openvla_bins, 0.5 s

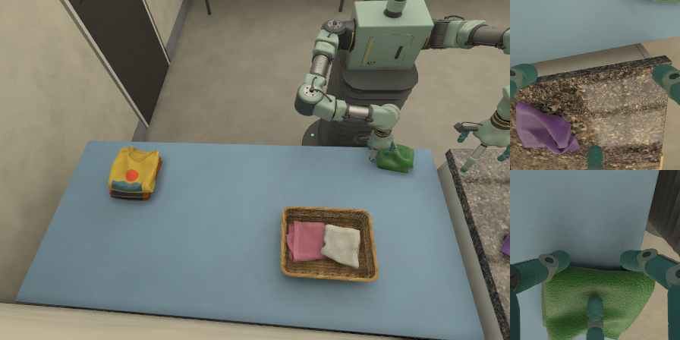R 518 -72 1158, 23 49 84, 56 -77 30, 57, tips 0 -36 146, 31 18 146, -33 19 147. L 703 -48 865, 17 55 82, -23 -78 58, 120, tips 0 68 146, 59 -34 146, -59 -34 146. Base. Camera 1835, -7 -49 -87

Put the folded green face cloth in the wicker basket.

129 126 125 128 126 130 98 128 128 128 127 127 128 132 125 128 128 128 128 128 128 128 216 128 128 128 128 128 128 128 128 128 128 128 128
